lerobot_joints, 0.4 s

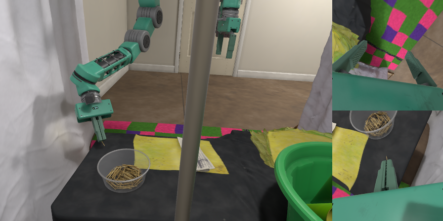R joints 44 -11 47 44 61 -69 128, 494 -522 35, 68 13 -72, 20 -98 0, 1. L joints -34 -40 93 66 109 162 -140, 328 11 290, 1 -2 -100, -98 22 -1, 104. Torso joints 37. Camera 1095 -560 405, -85 35 -39, 36 93 5
{"right_j1.pos": 44.0, "right_j2.pos": -10.9, "right_j3.pos": 46.6, "right_j4.pos": 44.5, "right_j5.pos": 60.6, "right_j6.pos": -69.2, "right_j7.pos": 128.3, "right_grip.pos": 1, "left_j1.pos": -34.2, "left_j2.pos": -40.4, "left_j3.pos": 92.5, "left_j4.pos": 66.3, "left_j5.pos": 108.5, "left_j6.pos": 161.5, "left_j7.pos": -140.3, "left_grip.pos": 100, "t1.pos": 36.7}

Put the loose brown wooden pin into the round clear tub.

{"right_j1.pos": 37.1, "right_j2.pos": -5.4, "right_j3.pos": 49.4, "right_j4.pos": 42.0, "right_j5.pos": 56.8, "right_j6.pos": -69.0, "right_j7.pos": 138.5, "right_grip.pos": 0, "left_j1.pos": -34.1, "left_j2.pos": -40.4, "left_j3.pos": 92.4, "left_j4.pos": 66.4, "left_j5.pos": 108.6, "left_j6.pos": 161.5, "left_j7.pos": -140.3, "left_grip.pos": 100, "t1.pos": 36.9}
